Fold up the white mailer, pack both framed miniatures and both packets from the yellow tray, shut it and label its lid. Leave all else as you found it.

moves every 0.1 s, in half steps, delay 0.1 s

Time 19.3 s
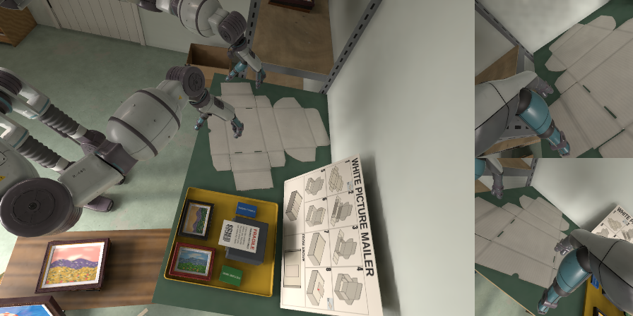C559 R505683384493600496600507503119t521486652i530630654m506630655e414637293 L529697466482598504402483496119t521514652i530370654m506370654e423651533

R594518431498486504500e508488506
R594520431498486504500e512490513
R594516431498484504500e519488521
R594520431498484504500e523490528
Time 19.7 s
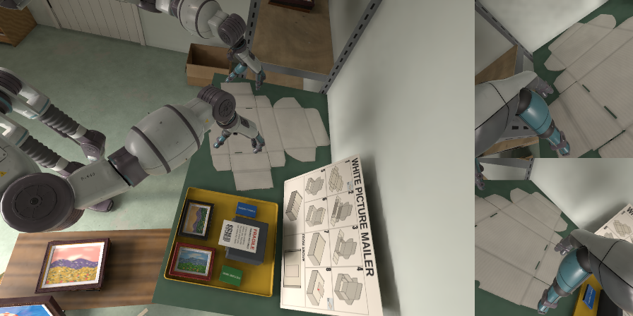C559 R524687370488599494598513513119t521486652i530630654m506630655e416634295 L529698465483598504402483496119t521514652i530370654m506370654e422652533

R594520431498486504500e529490538
R589520435498486504500
R567538452499490501500
R541554471500494500500
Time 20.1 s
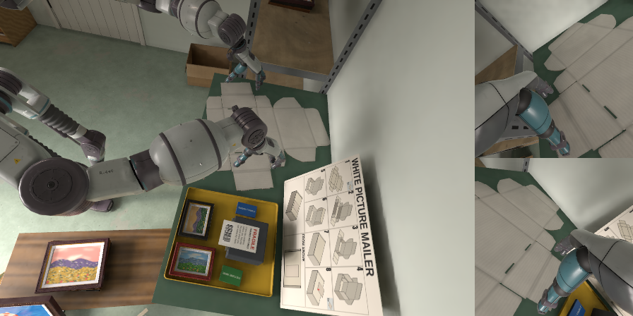C559 R541691356484598491596518523119t521486652i530630654m506630655e422632302 L529698465483598504402483496119t521514652i530370654m506370654e422652533

R518542487499498499500
hold
hold
L499500501
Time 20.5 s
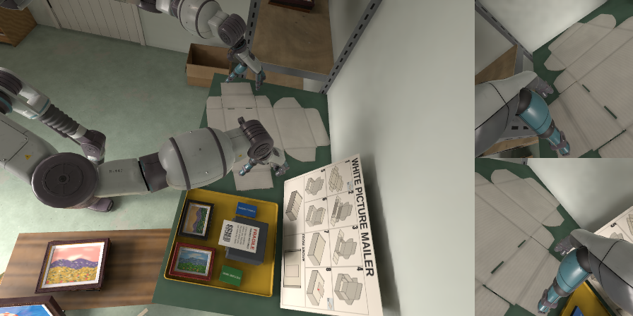C559 R545698353484598491595518524119t521486652i530630654m506630655e424634307 L529698465483598504402483496119t521514652i530370654m506370654e422652533

hold
hold
R500518500 L500516500
R499532499 L496532501
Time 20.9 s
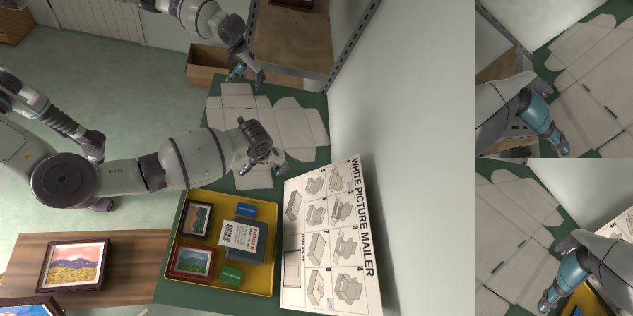C559 R545698353485598490596517524119t521486652i530630654m506630655e424634307 L529698466483598504402483496119t521514652i530370654m506370654e422652533

R499538499 L496538501
R501526501 L499528501
R500516500 L501512499
hold
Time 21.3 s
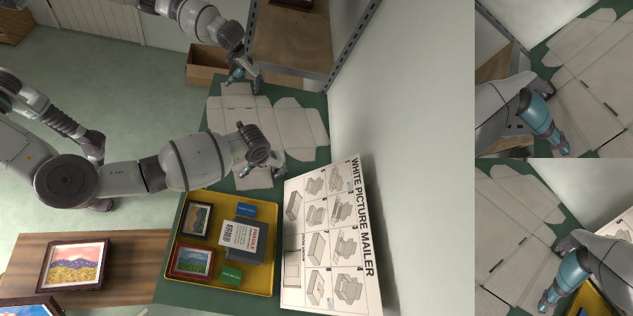C559 R545703353486599491596516524119t521486652i530630654m505628654e424637308 L529704466483598504401483496119t521514652i530370654m506370654e421654533

Rm501502500 L501508499
hold
R499512501m500502501 L499506499
R487508507m500503501 L492504491
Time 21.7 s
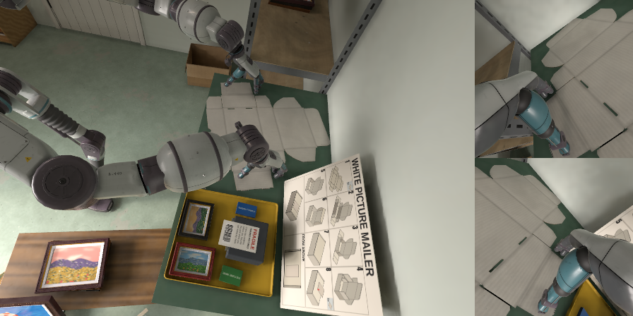C559 R545703353487599491596515524119t521486652i530630654m506629654e423637307 L528704466484599504401484496119t521514652i530370654m505370654e421655533

R474506513e492496485 L482504481e500496503
R463504515 L474502478500502503500
R457504512500502506500m502498501 L467502482500506503500m501502501
R452504506500504506500m502497501 L459502488500512503500
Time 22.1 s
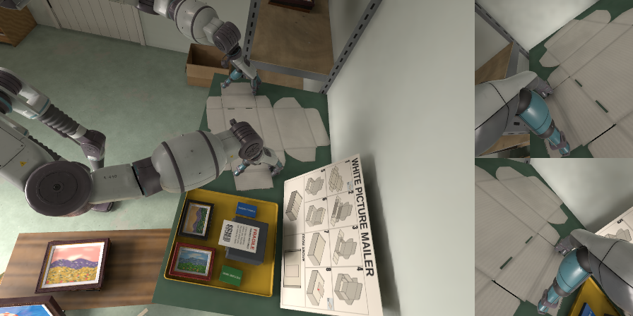C559 R540703355487599491596515524119t521486652i530630653m505634654e421637304 L525704462484599505401484496119t521514652i530370653m505369654e420654534

R448504502500506506500 L455502495500516503500m501502501
R446504500501508504500m502496501 L452504498498518504500
R448506499501508504500 L453504499498520504500
R448506499500508506500m501496501 L450506499500520503500
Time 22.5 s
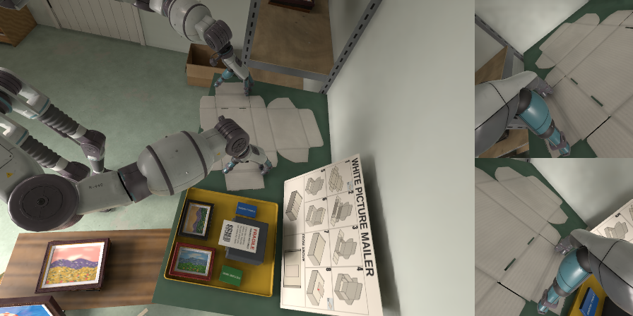C559 R529702356486599492597515518119t521486652i530630653m506632655e416639296 L516704461485599506401484507119t521514652i530370653m505369655e416654539

R446506500500508506500e477498469 L450506499500518503500m501502500
R445506499500508506500m501497500 L450506499500518503500
R446508498501508504500 L456504499498518504500
R448508499501508504500 L470504500498512504500
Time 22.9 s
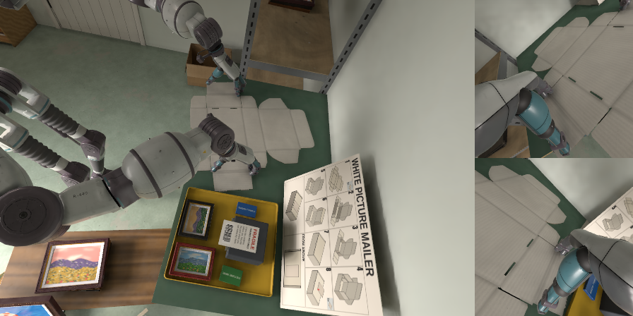C559 R519702356485599492598516513119t521486652i530630653m506630655e410639289 L506704461486599509403485519119t521514652i530370653m506370654e410653545

R446506500500508506500
R446506500500508506500m500498501
R448506499501508504500
R448506499500508503500e477500475 L499504499m501500500
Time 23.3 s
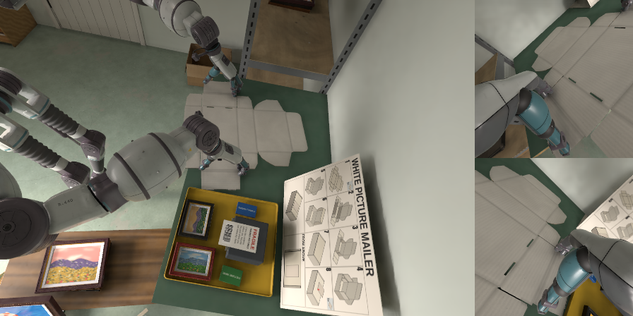C559 R507702356485599494599515506119t521486652i530630653m506630654e403641282 L504704462486599508404484523119t521514652i530370654m506371654e408653548

R446506498498508504500e478498476
R446506498500508506500m499497500e478500479
R446506498500510506500e475502479
R446506498500510506500e477502481 Lm500500501
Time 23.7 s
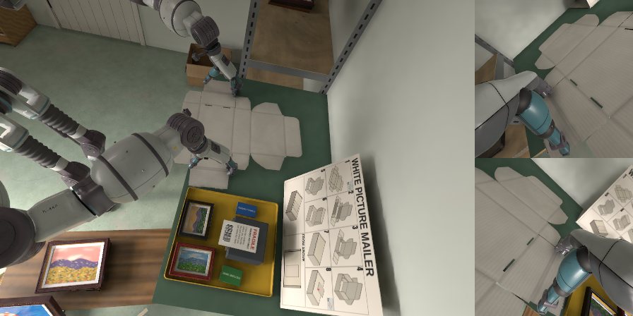C559 R498702356485599495599516502119t521486652i530630653m507630654e399641278 L504704461486599508404484523119t521514652i530370654m507370654e408653548

R449506498500508503500e478502482
R468506497m499498501
R486506499 Lm499500501
R499506499500502506500 Lm499501500
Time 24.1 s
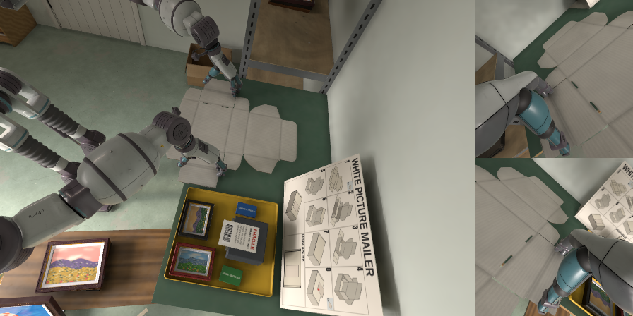C559 R490702356485599495599515498119t521486652i530630653m506630654e395641274 L504703461486599508404484523119t521514652i530370654m507369655e408653548

R499506499m499498501
hold
R497502497m499499501 L499500501m499500500
R497480497 L497476500m498500500
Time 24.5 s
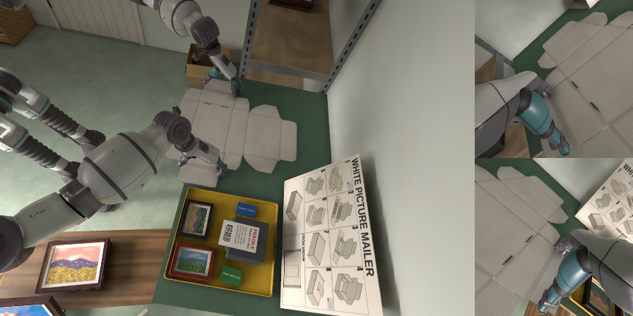C559 R490702356484599495599516497119t521486652i530630653m506630655e395641274 L504704461486599508404484523119t521514652i530370654m507370654e408653548

R502454496500500503500 L493450493501500501500
R510438491501490501500 L473446468499502496500m500501500e504484504
R516446482501478501500m501501499 L447468440496502490500m501500500e496498504
R522466474503470500500 L427492420493502487500
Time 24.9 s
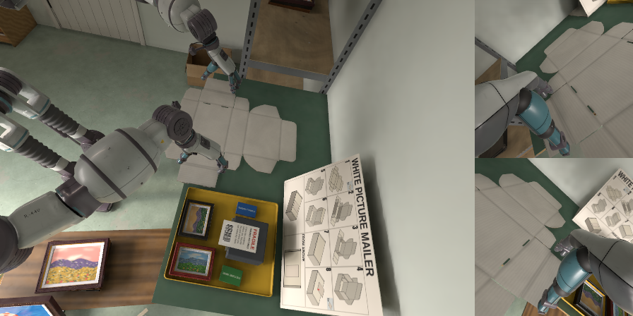C559 R491693355483598495599517501119t521486652i530630653m505629655e395638273 L500695457487599508404486524119t521514652i530370654m505370654e409651548

R528486472503464500500 L423502413492504485500
R531494469503462500500 L425506412491504484500
R533496467503462500500 L426508413491504484500
R531498469504462499500e499486493 L425508412492504485500e495540477
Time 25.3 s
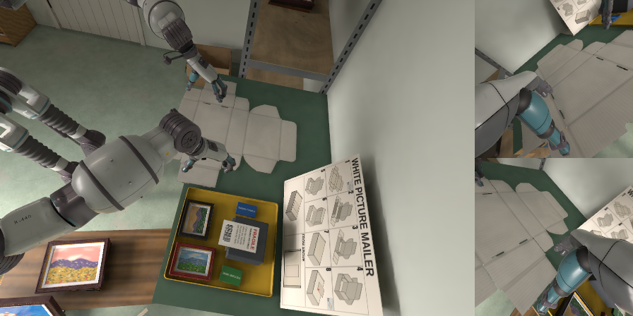C559 R496690349485598491595517526119t521486652i530630653m506630654e394634271 L486695439499600502404499526119t521514652i530370654m506370654e407656547

R530498470504462499500 L425506412492504485500e500542470
R531498469503464500500 L425506412492504485500e499548463
R531496469503464500500 L425506412492502485500e496554457
R530496470504462499500 L423506413492502485500e498556450
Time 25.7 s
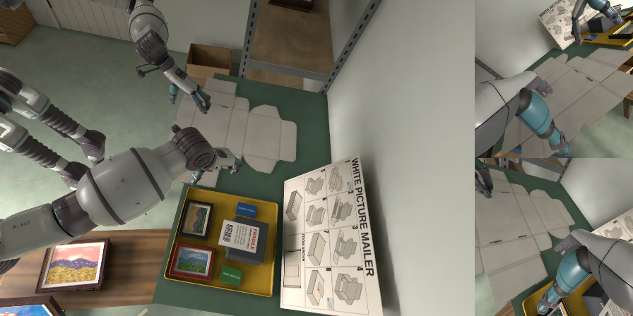C559 R503689342487599489584517551119t521486652i530630653m506630654e395632271 L471696421510599496405511528119t521514652i530370654m506370654e406665541

R530498470504462499500 L430506418492504485500e497554449
R528500469503462500500 L454506447495502491500e497538467
R531496469501462499500 L483502478
R531496472501462499500
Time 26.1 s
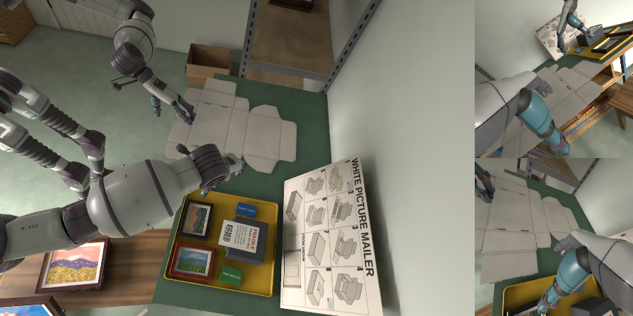C559 R509689336490599488567515572119t521486652i530630653m506630654e398632273 L459696407519598492406520529119t521514652i530370654m506370654e405675532

R531498472503462500500
R531498469503462500500
R530498467500462500500
R530498467500462500500
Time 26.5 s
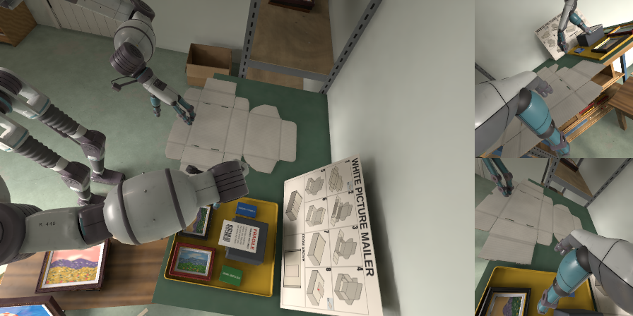C559 R515688329494599488545513588119t521486652i530630653m506630654e403632278 L459697408518598492406520529119t521514652i530370654m506370654e405675531

R531496469501462499500
R531496469501462499500
R528498472500466500500e546480547
R519498482500478500500e533482533
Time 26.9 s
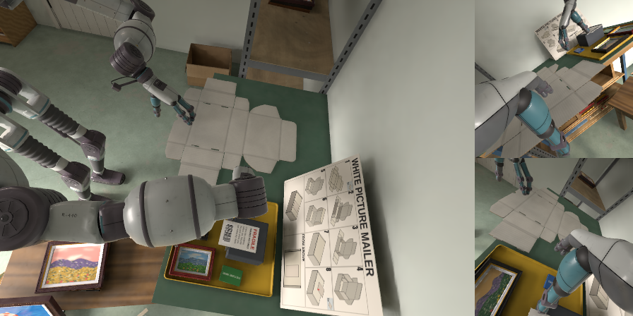C559 R521688323498599488520512597119t521486652i530630653m506630654e411631287 L459697408518598492406520529119t521514652i530370654m506370654e405675531

hold
hold
hold
hold
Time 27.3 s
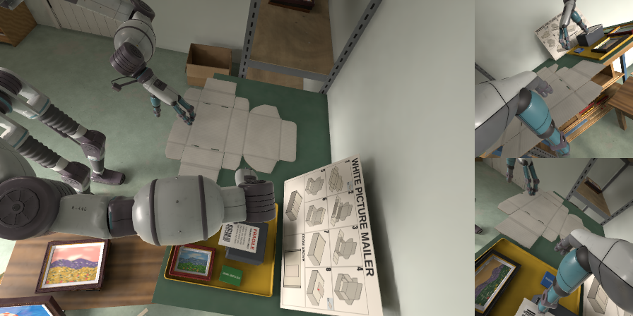C559 R523687321499599488514512598119t521486652i530630653m506630654e415629291 L459697408518598492406520529119t521514652i530370654m506370654e405675531

hold
Lt506497501i500497499m500499500
Lt541471502i502484493m500490499
Lt570435487i505467481m500473494
Lt565403462i507461472m500456483
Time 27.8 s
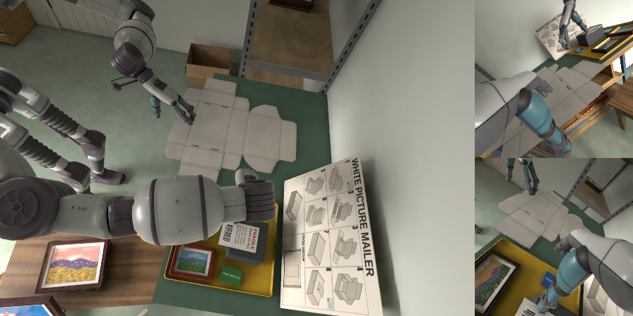C559 R523687321498599488514512598119t521486652i530630653m506630654e415629291 L459697408518598492406520529119t534507654i530365652m506367654e405675531

Lt520394443i505471476m500460480
Lt480419452i503486486m500470479
Lt475458474i501493492
Li501495494m501493492
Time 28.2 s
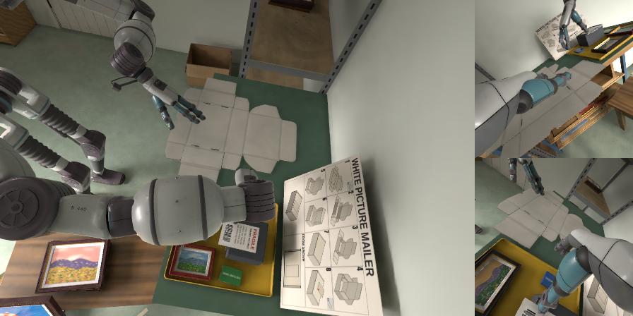C559 R523687321499599488514512598119t521486652i530630653m506630654e415629291 L459697407518598492406520529045t591389601i537329627m506317633e405675531

Lt492495498
Rt506504501i500503499m500501500
Rt541529502i502515493m500510499 Li501495494
Rt570565487i505534480m500527495
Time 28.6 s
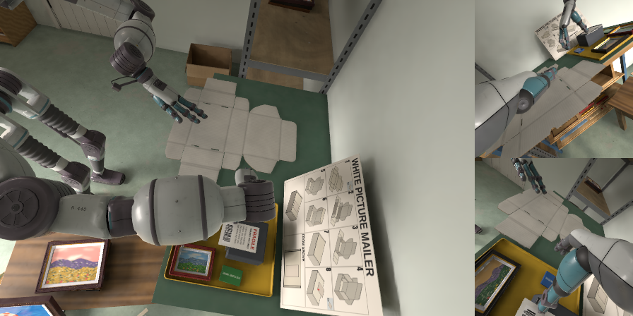C559 R523687321498599488514512598119t523487652i530630653m506630654e415629291 L459697408518598492406520529033t574373592i537328626m507311626e405675531

Rt565596462i507540471m500548480 Lt500499499
Rt520606443i505531475m500545475
Rt480581452i503515486m501524483 Li500497496
Rt475542474i501507493m501511489 Lt499500500i500500499
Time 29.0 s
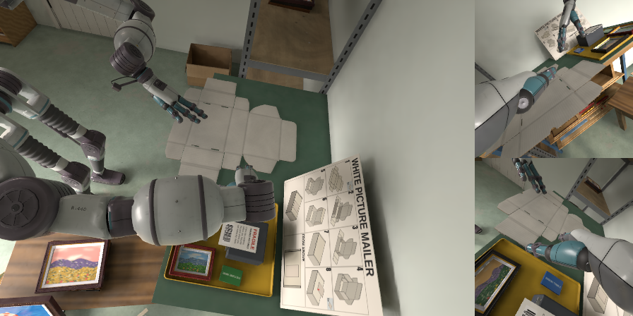C559 R523687321498599488514512598056t598600609i536669629m506682633e415629291 L459697408518598492406520529034t573372591i537326624m507310625e405675531

Rt485515490i501507492m500505494
Rt493505498 Li500500499
Rt528481502i501506493 Li500495493
Rt532479499i501506493
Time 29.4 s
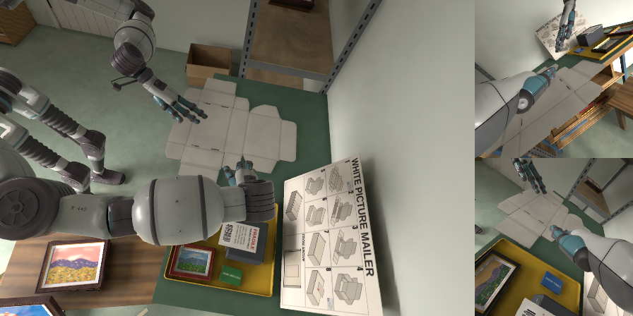C559 R523687321498599488514512598035t576626592i537675623m506689626e415629291 L459697408518598492406520529032t572372592i537329627m507310625e405675531

Rt532481492
Rt526481488i500501498
Rt521482489i500498502 Li501496495
Rt518482492i500497503
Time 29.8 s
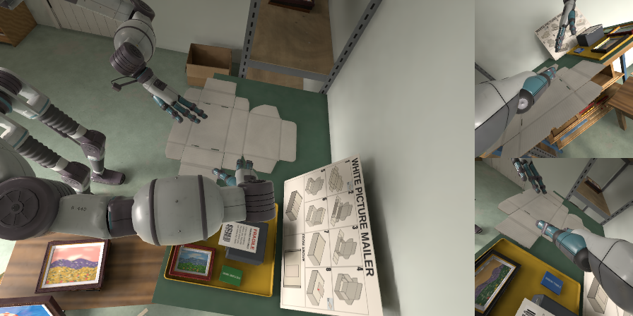C559 R523687321499599488514512598061t613604586i538680616m506689626e415629291 L459697408518598492406520529033t573372592i537327624m507310625e405675531

Rt515482493
Rt514481493
Rt514478491 Li500500499
Rt513476490
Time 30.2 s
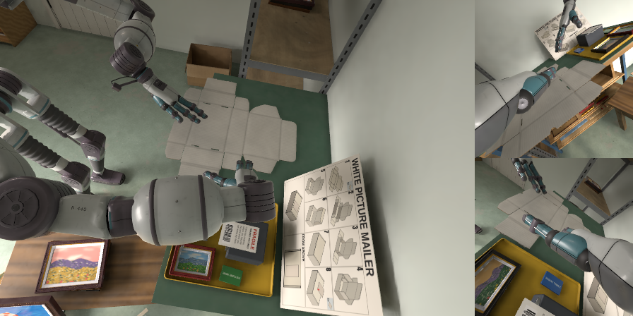C559 R523687321499599488514512598083t635580577i538677620m506689626e415629291 L459697408518598492406520529034t573372592i537326624m507310625e405675531

Rt511475489 Li500500499
Rt509475488 Li501495493
Rt507475488
Rt505476489 L500522500500502500500
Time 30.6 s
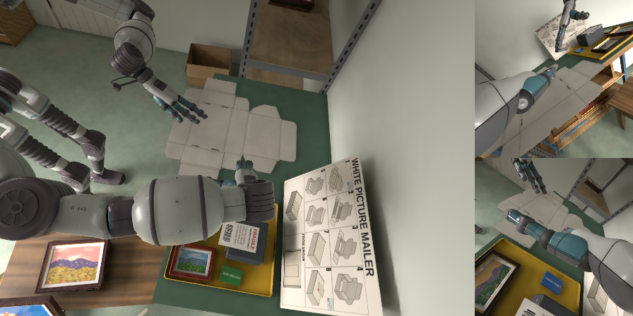C559 R523687321498599488514512598116t651546562i538677620m506689626e415629291 L459697408518598492406520529033t573372592i537328626m507310625e405675531

Rt504477489 L500560500
Rt502477488 L500592503i500496495e464522511
Rt500475487 L500598503e464522508
Rt498480489 L499582501500502500500e471518507
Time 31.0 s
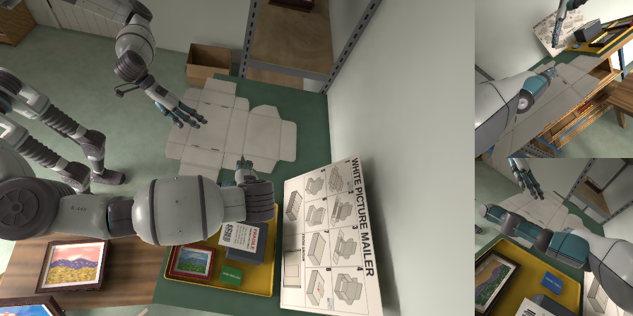C559 R523688321499599488514512598119t656521550i538677620m506689626e415629291 L459707408518598492406519530033t573372592i537326624m507310625e401678532

L497560500i500500499e477514505
Rt499495497 L500544500e483510502
L501538501i500500499e484510501
L499536501i500497496e489510500
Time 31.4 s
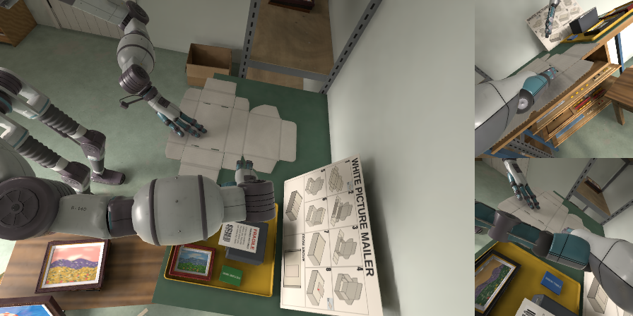C559 R523687321499599488514512598119t654502539i538677620m506689626e415629291 L459720408518598492407520531034t573372592i537326624m507310625e397681533

L500530503i501498497m500502502e497506497
L501522501i501498497m499502503e504500496
Li501499498e509498495
Li501500499
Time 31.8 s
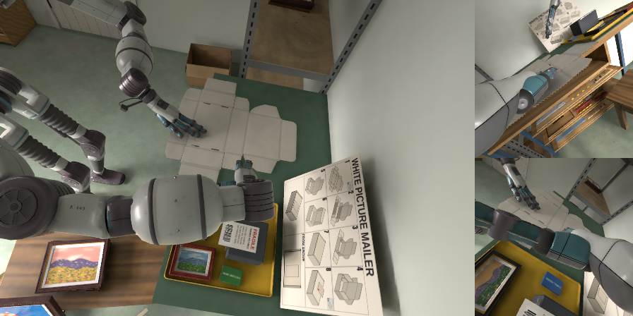C559 R523687322499599488514512598119t654501539i538677620m506689626e415629291 L459723408522597490408524530038t573372592i537322618m507306620e394682534

R504516502499500501500 L506520500503498503500i501500499m499506507
R507544505 L513532499500498489500i501501499m499507508
R510564508496500501500 L518544499498498477500i501500498m499507509
R511562506494500500500 L521546500498500472500i501500498m499507508e466526496
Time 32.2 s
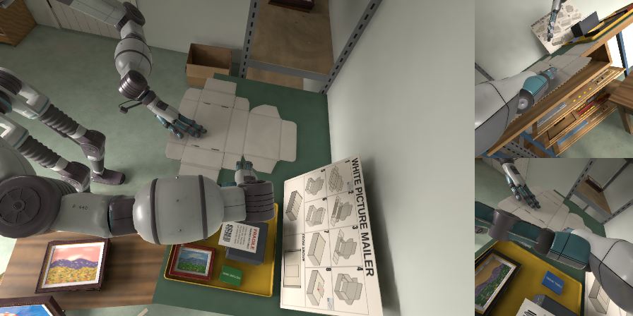C559 R523691322498599488514512598119t654501539i538677620m506689626e416630292 L460724407528595489409530530037t573372592i538321618m507307622e391684534

R511552506494500500500 L524544500498500472500i501499496m499508509e469526493
R510550505494500500500 L527544500498498472500t499500500i501498496m499507508e469528487
R508542506494500500500 L528542498497498470500i501497494m499506507e467530482
L530538497497498467500t498500502i500501500e470530479
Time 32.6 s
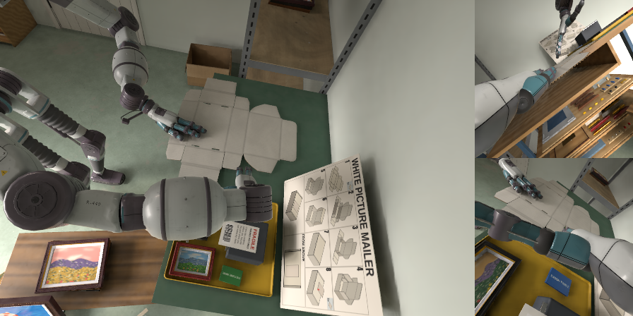C559 R525704323498599484514517598119t654501539i538677620m506689626e418635298 L465731407554583485422556528037t573372590i539320615m507309624e381691533

R503506500 L534536499497498467500i499503505m499507508e476528473
L536534497497498467500i499503505e481528471
R503502500 L531526499498498477500t499501502i499502504
L520520501500498492500t499501503
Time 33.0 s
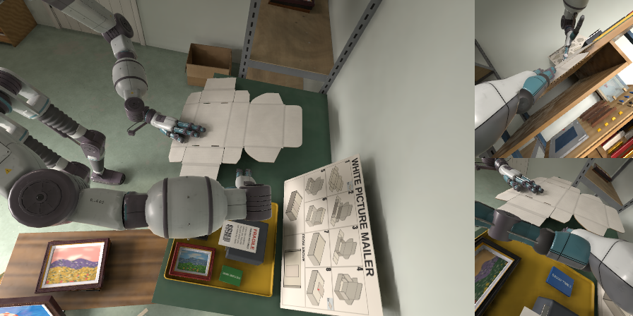C559 R525705323498598482514518597119t654501539i538677620m506689626e418635298 L471735406572567483438574526035t573371591i538321617m506310626e376696529

L513512502i500502503
hold
hold
Lt500501502
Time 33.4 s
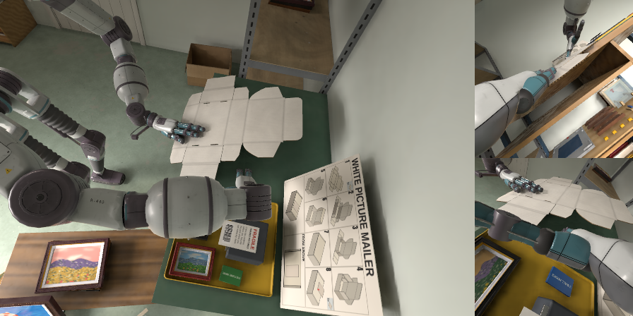C559 R525705323498598483514518597119t654501539i538677620m506689626e418635298 L472736405577562482443578525036t573372592i538321618m506310625e375697528

hold
R504506499 Lt501502502
Lt502502502m500506506
Lt500501502i499502502
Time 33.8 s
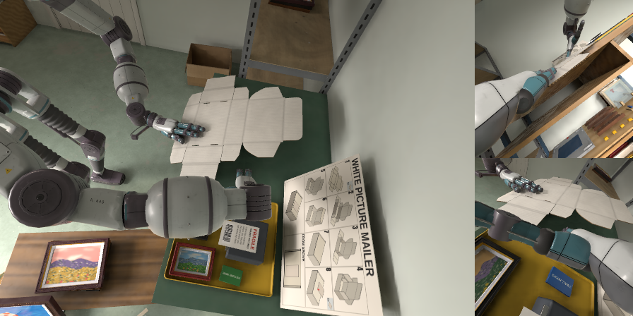C559 R525705323498598483514518597119t654501539i538677620m506689626e419635298 L472736405577562482443578525036t573372592i538321618m506310626e375697528

R503502500 Lm500507507
Lt500501501i499503502
R504504504501500501500 Lt501502501i499504503
R506514522508500500500 Lt500501501i499504504
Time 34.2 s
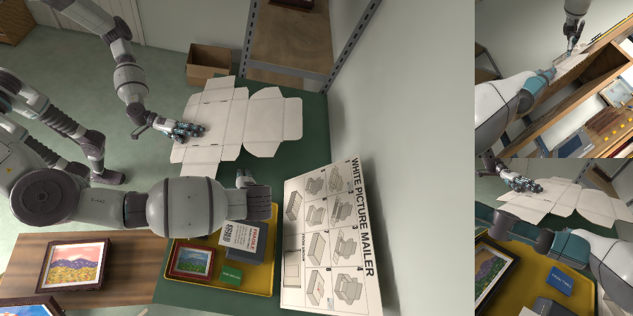C559 R525705323498598483514518597119t654501539i538677620m506689626e419635298 L472735405577562482443578525036t573372592i538322618m506310626e375697528

R511528542517500498500 Li499502503
R512534551520500498500 Lt502501502i499501502
R512530551520500498500 Lt501501502i499503504
R512524551517500498500 Lt499500502
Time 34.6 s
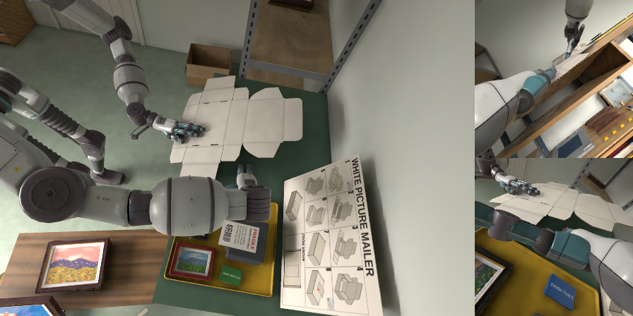C559 R527709330499600492514508599119t654501539i538677620m506689626e420639302 L472735405577562482443578525036t573372592i537322618m506311626e376697528

R509522549516500496500e505516520 Li499504505
R511520550516500496500e505514520 Lt500501502
R511518547514500498500
R509520549514500498500 Li500504504
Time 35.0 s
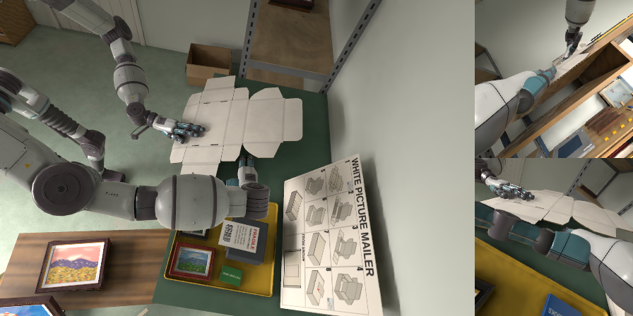C559 R529713341501600504514496599119t654501539i538677620m506689626e421643307 L472735405577561481443578525035t573372592i537323619m506311626e375697528

R511516550514500498500 Lt501501501
R509518549514500498500 Lt499501501m500505506
R509518546513500499500 L507512502504496510500t501501501
R510512529507502499500 L496506504506496524500t500501501
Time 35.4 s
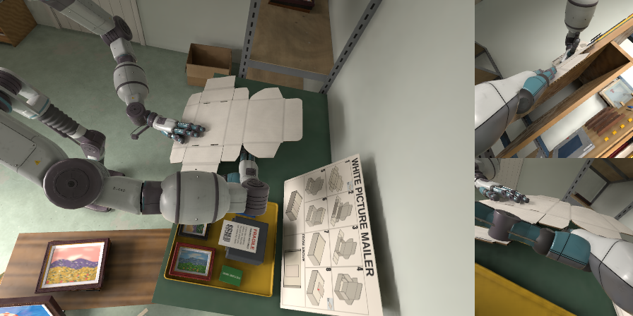C559 R530716352502599514514486598119t654501539i538677620m506689626e422647313 L472735405577562481443578525035t573372592i538323619m506311626e375697528

R509506510 L486496505508498539500
R507502499501502499500 L478490506509498546500t499501502i499505506
R507502499500502500500m500500501 L477488505509498549500e540470517
R507502499500504500500m501498504 L477488505511498550500t499500501m499506507e552464515
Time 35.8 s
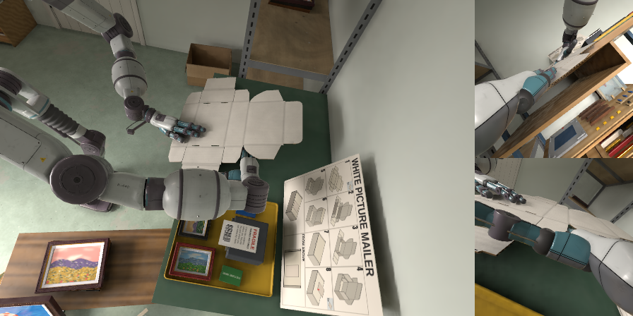C559 R532718355503599517515483597119t654501539i538677620m506689626e423648316 L469733406566573484431568527036t573373592i538322619m507310625e376695531

R508500500m501497505 L478486506509500551500
R507500499i499501499m501499502 L481486506510500553500t500499499m499507508
R507500499500502500500m500502498 L486486505510500553500m500510510
Ri498502498m499504494 L494486503513500553500t500499499i500506507m499511512
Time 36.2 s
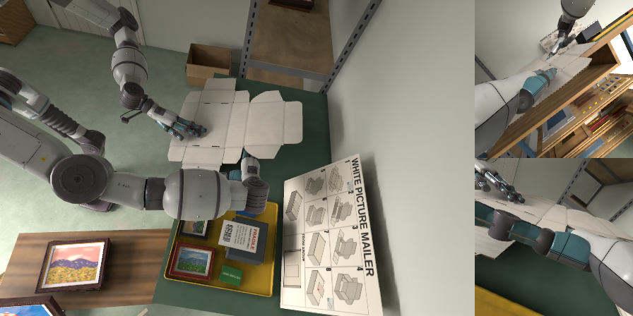C559 R533718355503599517516483597119t654501539i538677620m507687629e423648317 L463728407544589487416546529038t572373593i537322618m506307621e384689534

Ri498502498m499504495 L504490502516500553500t501500499m499512513
Ri498502498m500500499 L521502500518500546500t499499499m499511513e579470468
Ri500502498m500499501 L537518499518498540500m500512513
R504502499501500501500i503501499 L533528500516498532500t499500500m500513514
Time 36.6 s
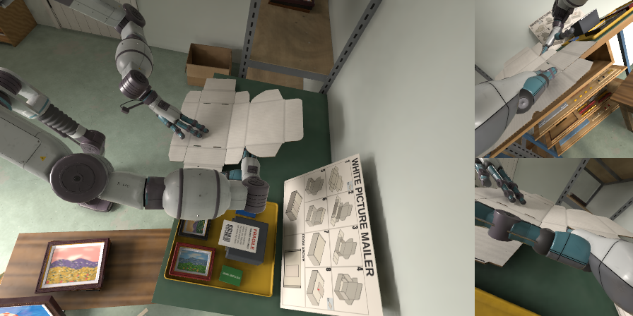C559 R533718355504599516517483597119t654501539i535678619m506691624e424648317 L462722407524597492408526531038t574372592i537322619m505306620e394684532

Ri507501498 Lt501500500m500513514
Ri510504493 Lt499500500
Ri510504493 Li500507508m501513514
R503500503i506504493
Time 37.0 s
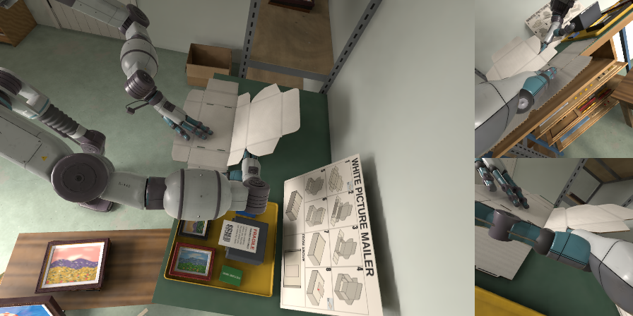C559 R533718355503599517518483597119t654501539i540678618m506690626e424648317 L465722407521598495408522531037t573372591i537321618m506308622e398683530

R503500503i499500499
R506486503i492497503 Lm501514515
R507468502i487495507
R507452502i486494507
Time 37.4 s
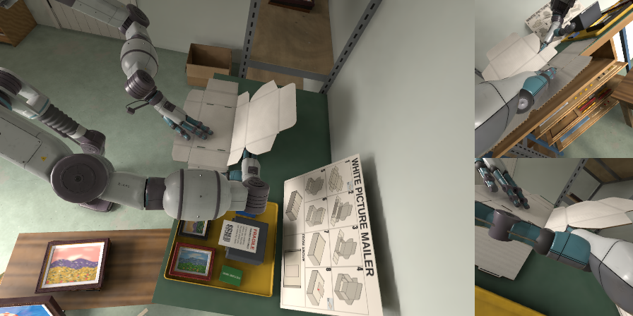C559 R533718355503599517518483597119t654501539i541678617m506690626e424648317 L466722407521598495407522531037t572372592i537321618m506308622e398683530

R501452499500498500500i489495506 L503532503509500524500m501515516
R493456501499494501500i499499502e498480477 Lm501516517
R487460504496488501500i511504496e497478476 Li500508508
R480462505493486501500i516510488e497480476 Lm502517518
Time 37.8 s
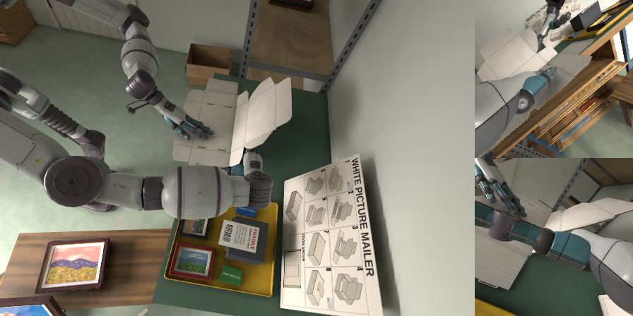C559 R533708355503599516516484597119t654501539i526671626m506690626e423644313 L466722407521598495407522531037t572372592i537321618m505308622e399682530

R476464509493484501500i515508490e495486477 Li500509508m502518519
R470468509493484501500i516508488e491488476 Li500509509m502519519
R466478510494484503500i512505491e488494473 Li500509509m502519519
R474486507i504502496e491496478 Li500508508
